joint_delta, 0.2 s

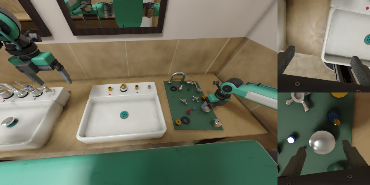R joints 66 89 -86 113 81 -72 25, 428 -519 67, 0 0 -100, 0 -100 0, 72. L joints 102 68 -77 121 -73 108 -124, 446 332 351, 0 1 -100, 0 -100 -1, 110. Torso joints 643. Base. Camera 130 -7 629, 63 -5 -77, -8 -100 0

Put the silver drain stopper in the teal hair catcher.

R491491495493493512504500 B500500500
